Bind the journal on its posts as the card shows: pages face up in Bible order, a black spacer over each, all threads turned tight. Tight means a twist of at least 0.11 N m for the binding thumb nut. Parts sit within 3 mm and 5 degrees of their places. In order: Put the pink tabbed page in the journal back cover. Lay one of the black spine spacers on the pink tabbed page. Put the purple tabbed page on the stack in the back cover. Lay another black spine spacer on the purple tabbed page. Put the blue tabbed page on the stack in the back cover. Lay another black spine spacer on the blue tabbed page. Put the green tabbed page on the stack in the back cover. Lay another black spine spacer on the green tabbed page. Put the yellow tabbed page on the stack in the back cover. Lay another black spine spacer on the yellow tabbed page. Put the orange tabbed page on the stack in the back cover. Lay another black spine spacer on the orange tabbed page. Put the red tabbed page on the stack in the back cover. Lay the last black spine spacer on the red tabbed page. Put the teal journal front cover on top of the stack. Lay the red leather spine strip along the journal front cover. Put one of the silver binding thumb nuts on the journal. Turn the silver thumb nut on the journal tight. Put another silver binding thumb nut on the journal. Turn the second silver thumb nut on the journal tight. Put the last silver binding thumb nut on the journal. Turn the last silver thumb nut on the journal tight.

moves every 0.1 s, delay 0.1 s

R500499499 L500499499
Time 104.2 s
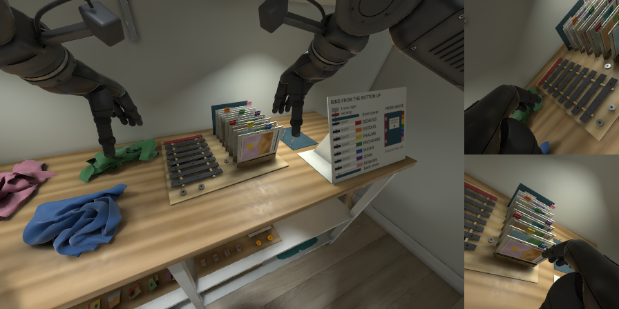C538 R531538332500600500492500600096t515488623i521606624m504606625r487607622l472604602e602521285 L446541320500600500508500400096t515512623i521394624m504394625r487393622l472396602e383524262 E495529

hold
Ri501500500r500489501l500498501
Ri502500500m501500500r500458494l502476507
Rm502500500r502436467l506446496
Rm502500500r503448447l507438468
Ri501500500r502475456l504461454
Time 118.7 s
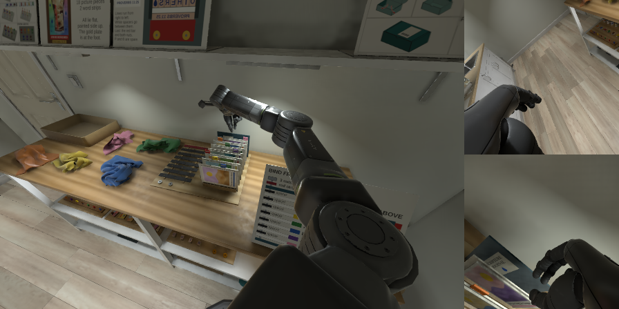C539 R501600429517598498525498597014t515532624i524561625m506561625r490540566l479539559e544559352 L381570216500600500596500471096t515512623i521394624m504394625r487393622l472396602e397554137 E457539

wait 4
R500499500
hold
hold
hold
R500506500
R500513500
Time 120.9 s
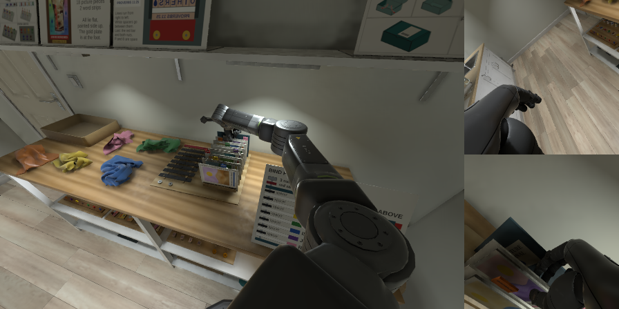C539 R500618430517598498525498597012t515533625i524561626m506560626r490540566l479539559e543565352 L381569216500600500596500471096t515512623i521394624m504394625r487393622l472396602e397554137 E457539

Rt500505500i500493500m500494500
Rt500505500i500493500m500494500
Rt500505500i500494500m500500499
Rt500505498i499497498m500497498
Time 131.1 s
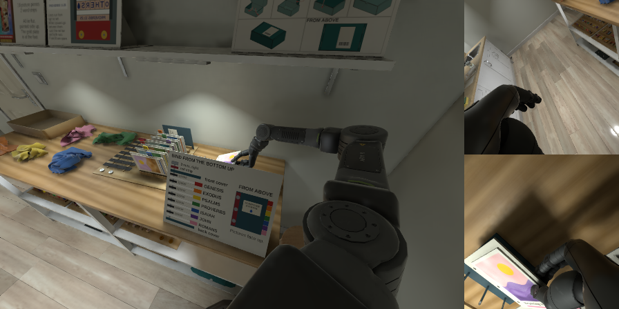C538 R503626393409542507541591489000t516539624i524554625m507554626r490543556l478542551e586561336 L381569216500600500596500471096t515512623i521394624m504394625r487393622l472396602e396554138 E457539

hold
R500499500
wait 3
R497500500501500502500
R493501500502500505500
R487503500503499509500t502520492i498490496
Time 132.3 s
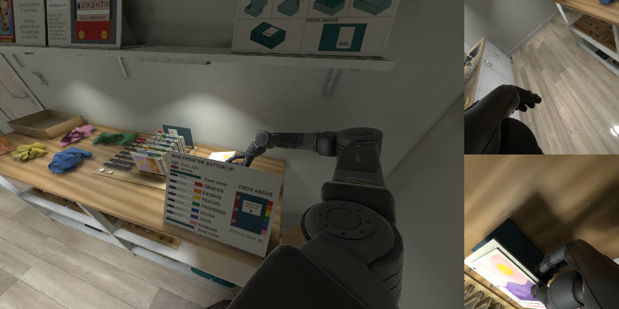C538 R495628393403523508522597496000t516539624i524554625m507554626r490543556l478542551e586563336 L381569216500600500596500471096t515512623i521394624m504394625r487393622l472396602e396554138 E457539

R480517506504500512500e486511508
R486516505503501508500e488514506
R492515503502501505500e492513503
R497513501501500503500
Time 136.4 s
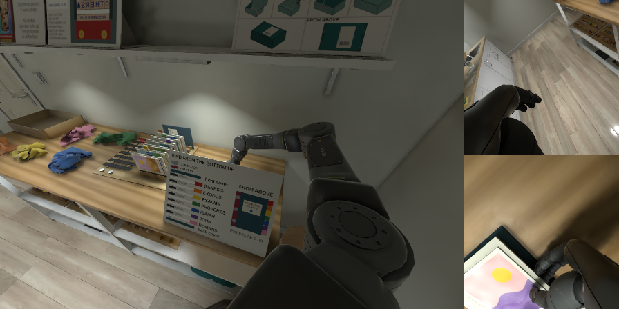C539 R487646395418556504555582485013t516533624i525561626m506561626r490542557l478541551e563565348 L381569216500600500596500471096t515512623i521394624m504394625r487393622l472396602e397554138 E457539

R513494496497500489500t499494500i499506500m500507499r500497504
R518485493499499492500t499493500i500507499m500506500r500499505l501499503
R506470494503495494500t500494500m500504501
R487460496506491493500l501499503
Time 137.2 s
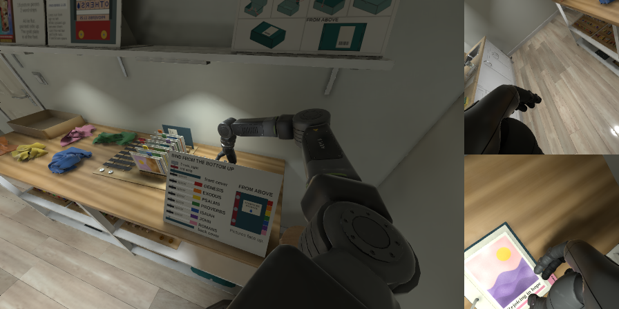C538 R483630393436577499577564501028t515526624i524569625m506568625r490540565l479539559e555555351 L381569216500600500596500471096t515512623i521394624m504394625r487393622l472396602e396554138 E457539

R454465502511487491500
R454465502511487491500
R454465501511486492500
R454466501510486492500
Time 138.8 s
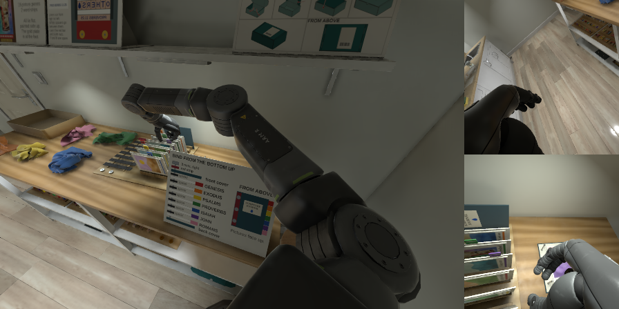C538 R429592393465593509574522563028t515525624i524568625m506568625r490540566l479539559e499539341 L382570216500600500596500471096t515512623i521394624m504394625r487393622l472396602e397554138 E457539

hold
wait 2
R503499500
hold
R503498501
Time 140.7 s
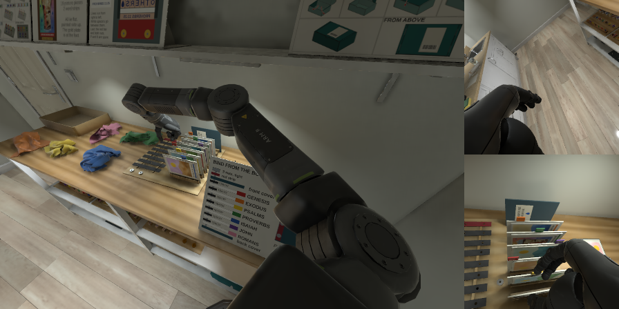C539 R430592393466594508574522563028t515525624i524568625m506568625r490540566l479539559e502539340 L382570216501600500596499471096t515512623i521394624m504394625r487393622l472396602e399554137 E457539

B509505503
B508503503
B518507506
B531513510
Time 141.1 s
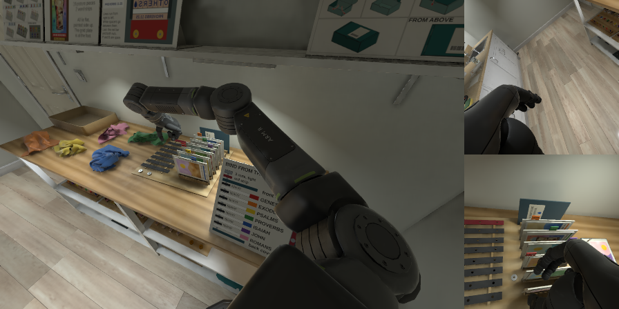C538 R430591393465593509574522563028t515525624i524568625m506568625r490540566l479539559e501538342 L383569216500600500596500471096t515512623i521394624m504394625r487393622l472396602e398554138 E457539

B541518513
B548521515
B550522516
B547520515
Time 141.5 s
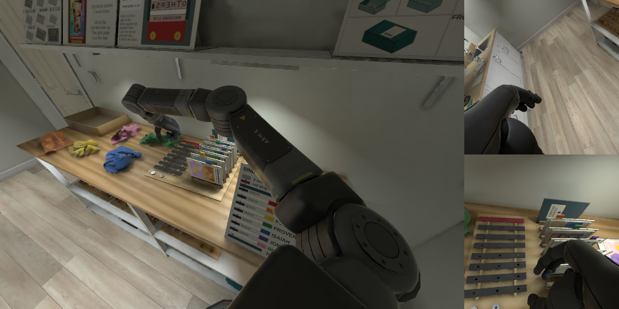C538 R428592393465593508574522563028t515525624i524568625m506568625r490540566l479539559e498539341 L381570217500600500596500471096t515512623i521394624m504394625r487393622l472396602e396554138 E457539

B540518513
B531514510
B519508506
hold
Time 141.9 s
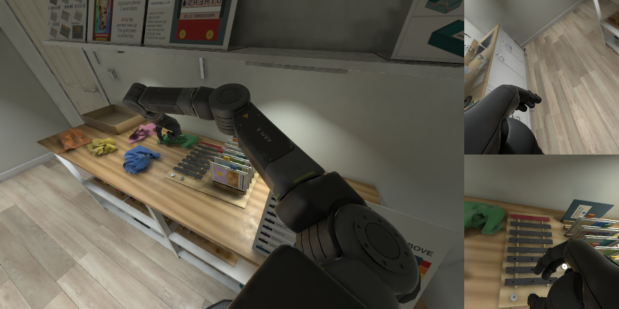C539 R430592393465593509574522563028t515525624i524568625m506568625r490540566l479539559e502538341 L383570216500600500596500471096t515512623i521394624m504394625r487393622l472396602e399554137 E457539

hold
hold
hold
hold
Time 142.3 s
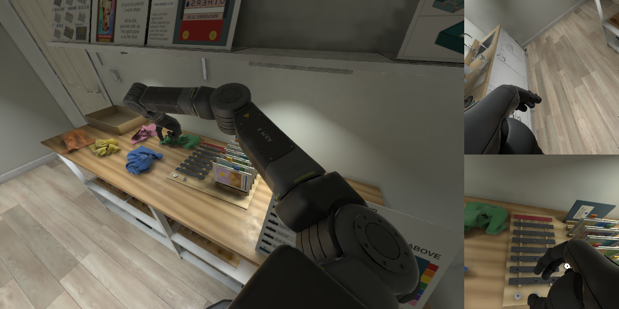C538 R430591393465593509574522563028t515525624i524568625m506568625r490540566l479539559e500538342 L382569216499600500596501471096t515512623i521394624m504394625r487393622l472396602e397554138 E457539

hold
hold
R502499500
hold
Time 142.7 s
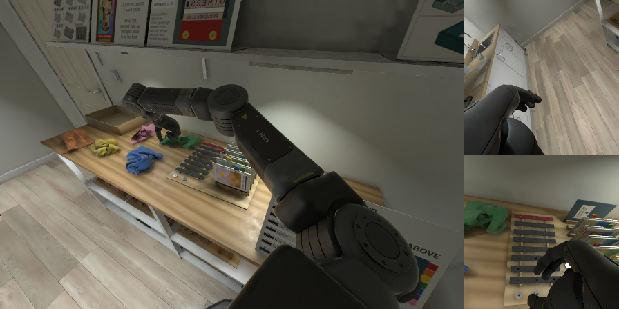C538 R429592393465593509574522563028t515525624i524568625m506568625r490540566l479539559e500539341 L382570216500600500596500471096t515512623i521394624m504394625r487393622l472396602e398554138 E457539

hold
hold
R503504500
R506511501500499499500
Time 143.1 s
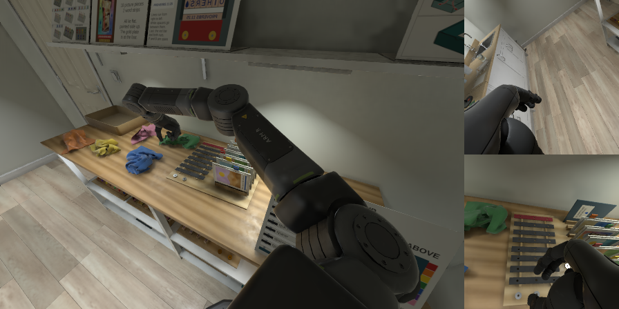C538 R429592393465593509574522563028t515525624i524568625m506568625r490540566l479539559e499539341 L382569216500600500596500471096t515512623i521394624m504394625r487393622l472396602e397554138 E457539

R510520503500495496500
R512526503500492494500
R513534503500489491500
R514538503500487490500
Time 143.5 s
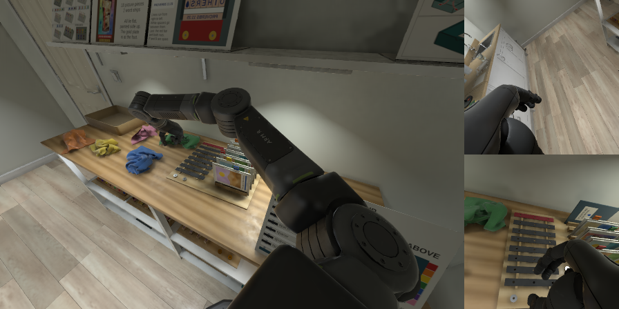C538 R432599394469595507571519568028t515525624i524568625m506568625r490540566l479539559e502542343 L382570216500600500596500471096t515512623i521394624m504394625r487393622l472396602e397554138 E457539

R515543503500486489500e502516504
R516543504500486489500e504516503
R516543503500485489500e501516503
R516541503500486489500
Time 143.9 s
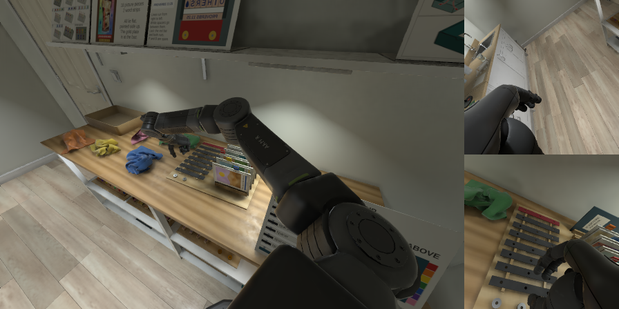C538 R438616395483599502559509580028t515525624i524568625m506568625r490540566l479539559e503548345 L382570216500600500596500471096t515512623i521394624m504394625r487393622l472396602e397554138 E457539

R514541503500487490500
R513541502500489491500
R509536502500493494500
R505529501500496497500
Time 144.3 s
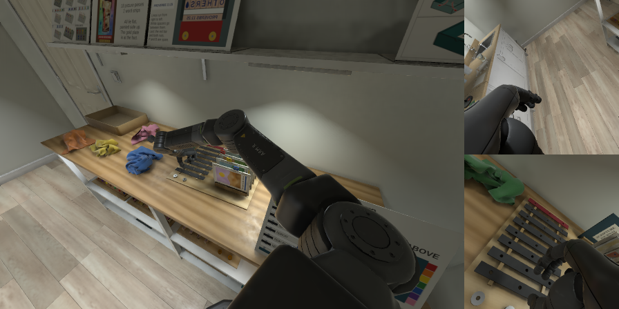C538 R444634396497600500545501590028t515525624i524568625m506568625r490540566l479539559e503557345 L381570216500600500596500471096t515512623i521394624m504394625r487393622l472396602e397554137 E457539

R503521500
R501512500
R501505500
hold
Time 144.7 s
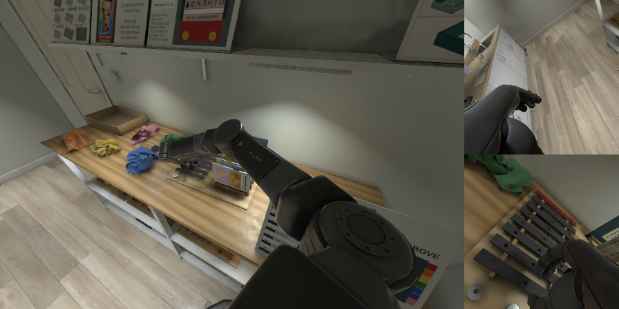C538 R445643396500600500541500591028t515525624i524568625m506568625r490540566l479539559e502563344 L381570216500600500596500471096t515512623i521394624m504394625r487393622l472396602e397554137 E457539

hold
R498502501
R494505503
R490508505
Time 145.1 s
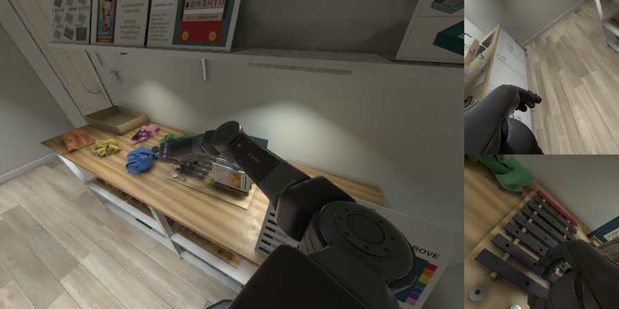C538 R444644396500600500541500591028t515525624i524568625m506568625r490540566l479539559e501564344 L381570216500600500596500471096t515512623i521394624m504394625r487393622l472396602e397554137 E457539

R488508507
R489508505
R492505503
R496502501
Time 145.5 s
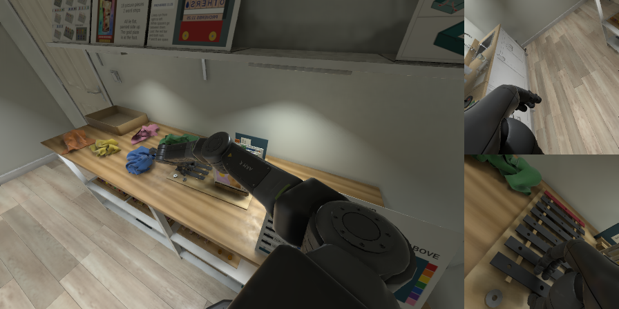C538 R440648398500600499541500591028t515525624i524568625m506568625r490540566l479539559e494570339 L382570216500600500596500471096t515512623i521394624m504394625r487393622l472396602e397554137 E457539

R499500499
R501499497
R500499496
R500499497
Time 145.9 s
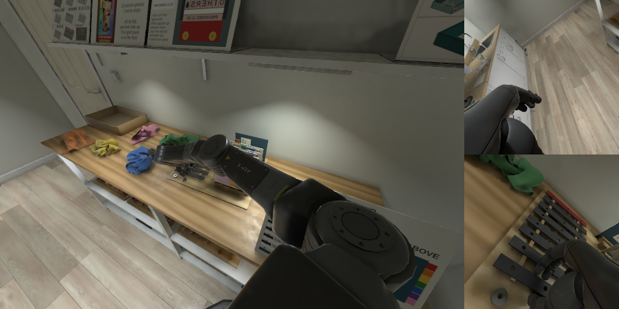C538 R439648398500600500541500591028t515525624i524568625m506568625r490540566l479539559e492571337 L382570216500600500596500471096t515512623i521394624m504394625r487393622l472396602e397554138 E457539

R499499497
R500499498
hold
R502501501
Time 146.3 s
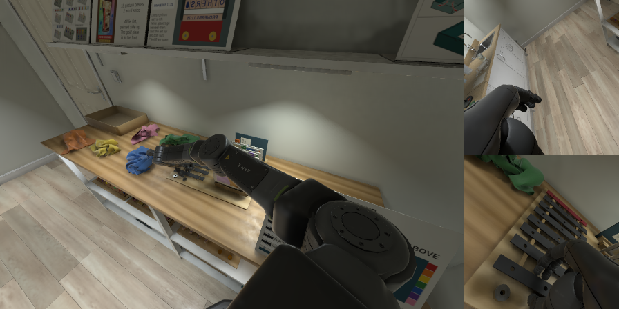C538 R438648397500600500541500591028t515525624i524568625m506568625r490540566l479539559e492571337 L382570216500600500596500471096t515512623i521394624m504394625r487393622l472396602e397554137 E457539

R502502502
R502503501
R502502501
R502501501
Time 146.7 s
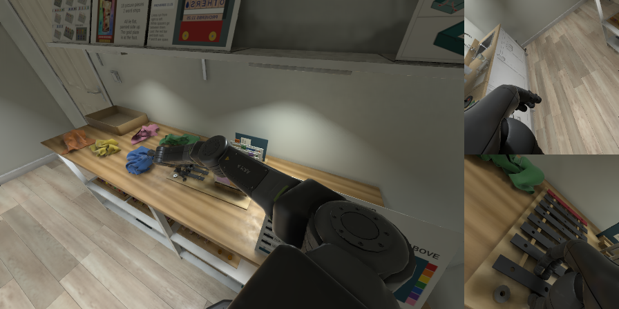C538 R438649397500600500541500591028t515525624i524568625m506568625r490540566l479539559e492572337 L382570216500600500596500471096t515512623i521394624m504394625r487393622l472396602e397554137 E457539

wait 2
Rt500503500i500499500m500497500
Rt500505500i500496500m500495500
Rt500505500
Rt500505500i500496500m500495500
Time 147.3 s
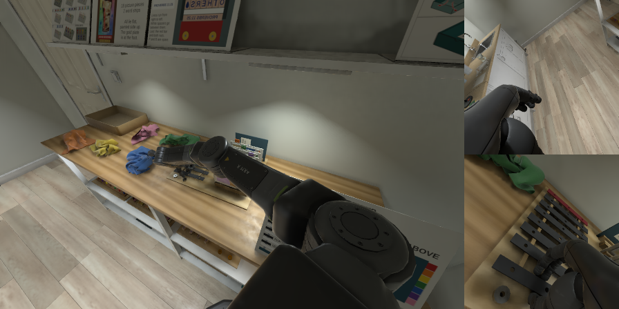C538 R438650398500600500541500591024t515528624i524567625m506566625r490540566l479539559e492572337 L382570216500600500596500471096t515512623i521394624m504394625r487393622l472396602e397554138 E457539

Rt500499500i500496501m500499500
Rt500499500m500501500
Rt500505499i499500500m500498499
Rt501511497i499499498m500496498r500501498l500501499
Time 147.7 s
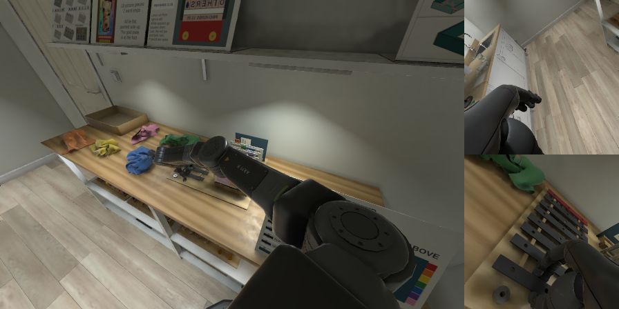C538 R438650398500600500541500591021t515528625i524563626m506564626r490540566l479539559e492572337 L382570216500600500596500471096t515512623i521394624m504394625r487393622l472396602e397554138 E457539

Rt501515496i499497498m500493498r500500497l501500497
Ri499495498
Rt501511497r500500497l501501497
Rr500500497l501501498
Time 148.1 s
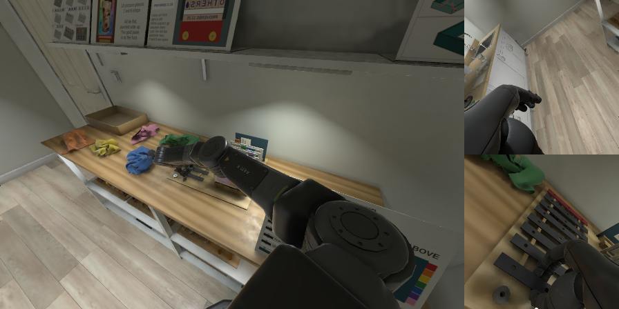C538 R438650398500600500541500591018t515531624i524564625m507564625r490540563l479539557e492572337 L382570216500600500596500471096t515512623i521394624m504394625r487393622l472396602e397554137 E457539

Rl500500498
Rt500511497r500500497l500500498
hold
Rr500501497l500501498
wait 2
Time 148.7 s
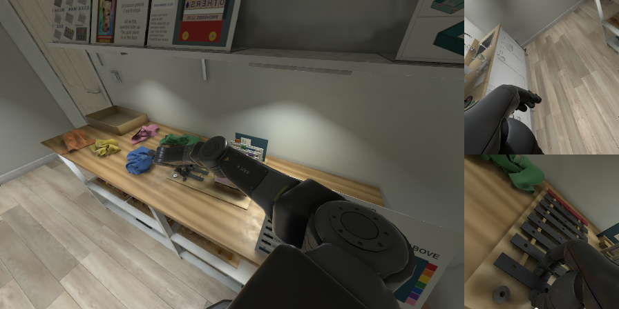C538 R438650398500600500541500591018t515531624i523564625m507563626r490541558l479540553e492572337 L382570216500600500596500471096t515512623i521394624m504394625r487393622l472396602e397554138 E457539

Rr500501498l500501498e504507502
hold
Re506512501
Ri500495499r500502499
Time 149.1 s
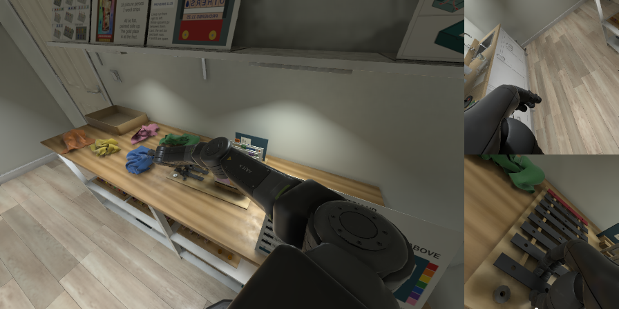C538 R438649398500600500541500591018t515531624i523564625m507563626r490541556l478541551e493573337 L382569216500600500596500471096t515512623i521394624m504394625r487393622l472396602e397554138 E457539

Re504511499
hold
hold
hold
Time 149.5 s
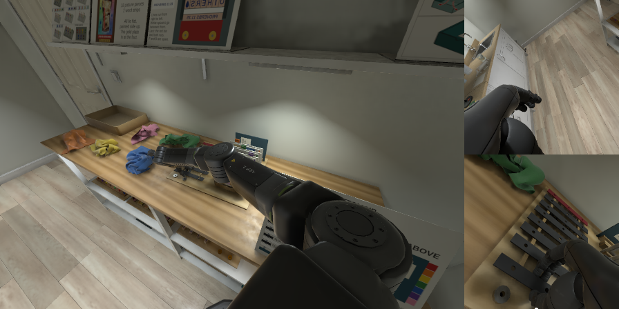C538 R438649398500600500541500591018t515531624i524564625m507563626r490543556l478541551e494577337 L382570216500600500596500471096t515512623i521394624m504394625r487393622l472396602e397554138 E457539

R501499500
R501493500
R502485500500499500500
R503472501500497500500
R504460502500495499500
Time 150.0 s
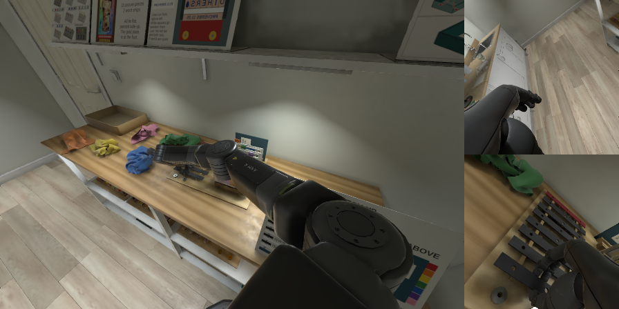C538 R439646398500600500541500591018t515531624i524564625m507563626r490543556l478541551e495576338 L382570216500600500596500471096t515512623i521394624m504394625r487393622l472396602e397554138 E457539

R505449503499492498500
R507445504499489497500
R511444504499486496500e527468515
R517446503499483496500e532468516
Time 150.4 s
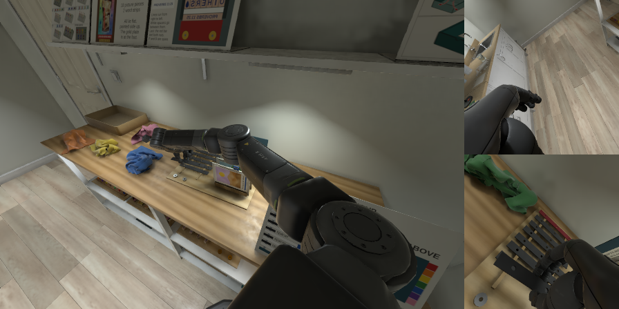C538 R440626399503600500529499596018t515531624i524564625m507564626r490543556l478541551e503566344 L382570216500600500596500471096t515512623i521394624m504394625r487393622l472396602e397554138 E457539

R525450500498482497500m499493497e542472516
R533455497498482498500e552474515
R541461493499482500500
R546466490499482501500
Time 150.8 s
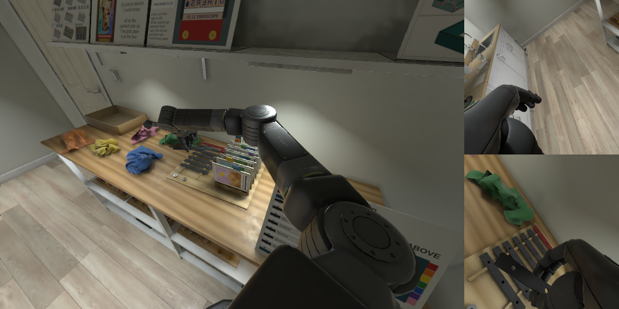C538 R451607398508600500504500600018t515531624i524564625m506563625r490543556l478541551e520554351 L382570216500600500596500471096t515512623i521394624m504394625r487393622l472396602e397554138 E457539

R550474488499483501500
R552479487499484501500
R553485486498484501500
R554489485498485502500
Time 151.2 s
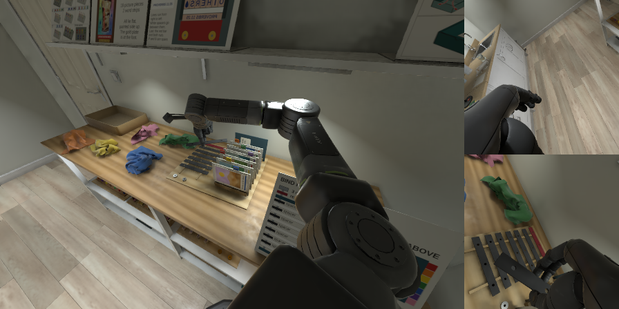C538 R470597393506600501481500598018t515531624i524564625m506563625r490543556l478541551e547550352 L381570216500600500596500471096t515512623i521394624m504394625r487393622l472396602e397554137 E457539

R555493485499486503500
R555495485499487503500
R555497485498487503500
R555499484498486503500
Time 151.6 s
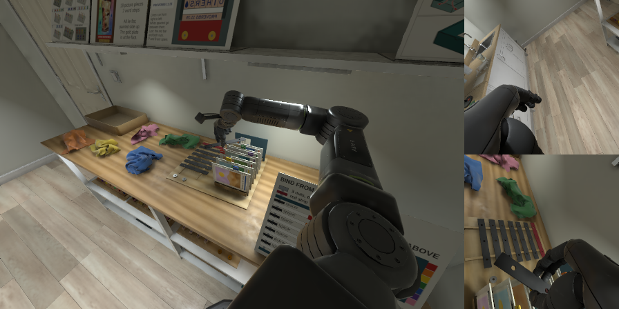C538 R492594387502600501462500592018t515531624i524564625m506563625r490543556l478541551e573552344 L381570216500600500596500471096t515512623i521394624m504394625r487393622l472396602e397554137 E457539

R554502485499486502500
R554505485499486502500
R553507487499486502500e544511453
R553510488499486502500e538513452
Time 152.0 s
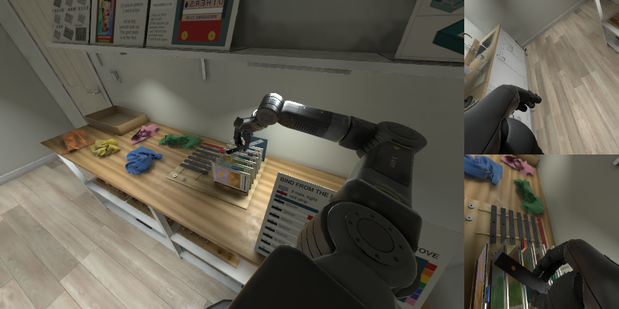C538 R514595381499600500445499583018t515531624i524564625m506563625r490543556l478541551e595556328 L381569216500600500596500471096t515512623i521394624m504394625r487393622l472396602e396554138 E457539

R552515489499485501500e532512454
R551520490499485501500e526512456
R548527493500485500500
R543532495500485500500
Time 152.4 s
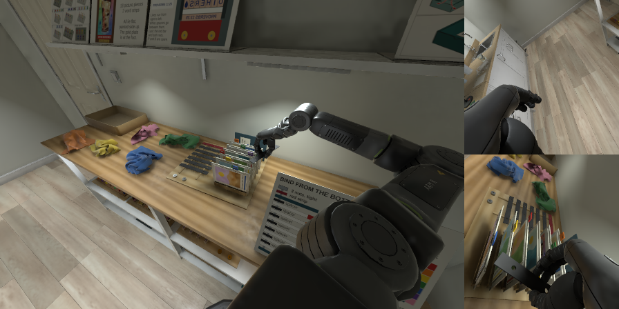C538 R535602377496600499429498570018t515531624i524564625m506563625r490543556l478541551e609561310 L381569216500600500596500471096t515512623i521394624m504394625r487393622l472396602e396554138 E457539

R538538498500485499500
R534542500501485498500
R528545501501487498500e502508493
R523546502501489498500e500509498
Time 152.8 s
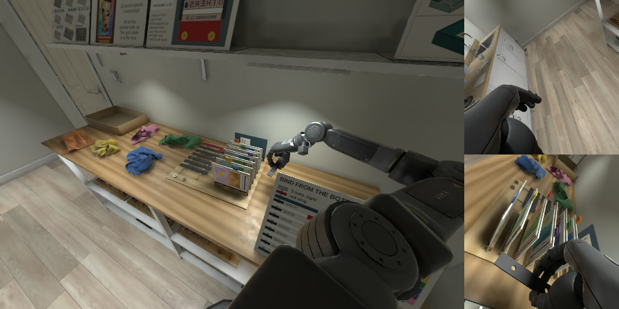C538 R550618376498600499416499554018t515531624i524564625m506563625r490543556l478541551e613563301 L381569217500600500596500471096t515512623i521394624m504394625r487393622l472396602e396554138 E457539

R516541502501492498500e498507503
R510533501501495498500e498506503
R504522501e499504501
R501514500500499500500e499502502
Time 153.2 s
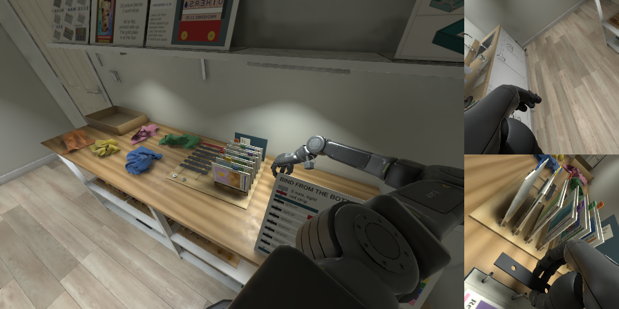C538 R556633376500600500411500546018t515531624i524564625m506563625r490543556l478541551e612566301 L381569217500600500596500471096t515512623i521394624m504394625r487393622l472396602e396554138 E457539

R499506500500499500500
hold
Rt500510497
hold
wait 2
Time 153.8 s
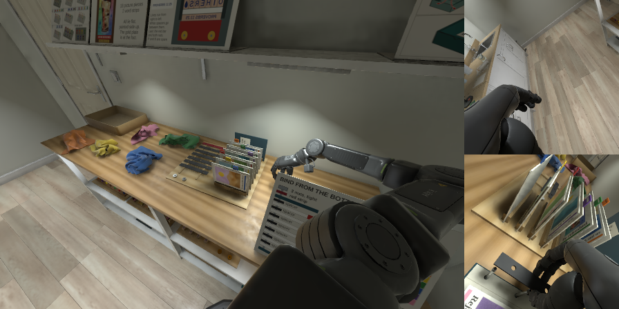C538 R557636376500600500411500545018t515531624i524563625m506563625r490543556l478541551e612567302 L381569216500600500596500471096t515512623i521394624m504394625r487393622l472396602e396554138 E457539

hold
R497500501
R496500501
hold
hold
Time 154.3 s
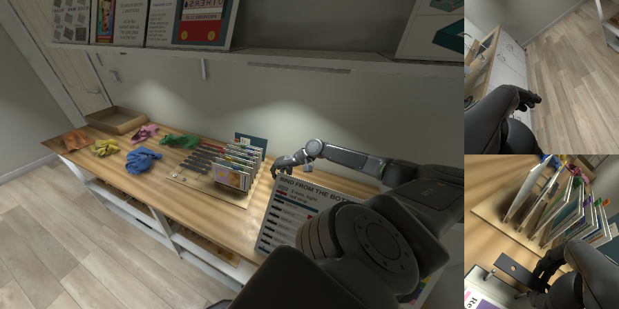C538 R556636376500600500411500545018t515530624i524563625m506563625r490543556l478541551e612566302 L381569217500600500596500471096t515512623i521394624m504394625r487393622l472396602e396554138 E457539

hold
hold
Re500493502
Re500485504
Re500483504
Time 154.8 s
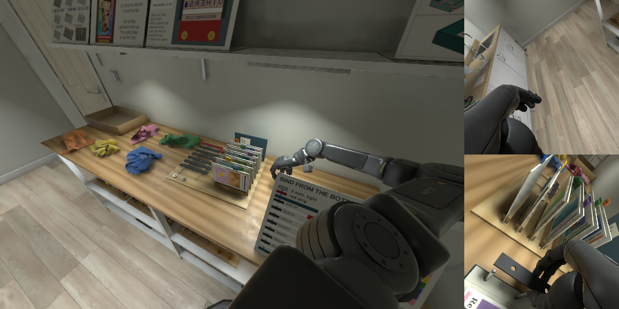C538 R556636376500600500411500545018t515530624i524563625m506563625r490543556l478541551e612566302 L381569217500600500596500471096t515512623i521394624m504394625r487393622l472396602e396554138 E457539

Re499483506
Re499484506
Re499486504
R499499500
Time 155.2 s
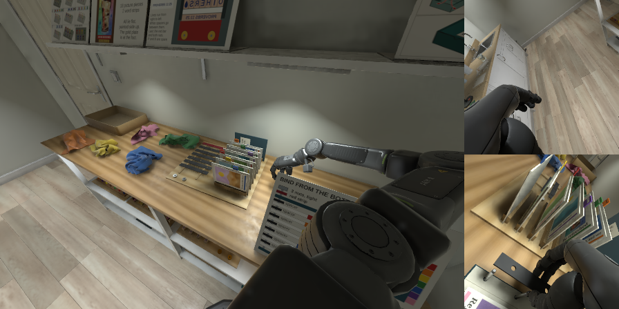C538 R556636376500600500411500545018t515530624i524563625m506563625r490543556l478541551e611559305 L381569216500600500596500471096t515512623i521394624m504394625r487393622l472396602e396554138 E457539

hold
hold
hold
R499500497501500500500
R499501493
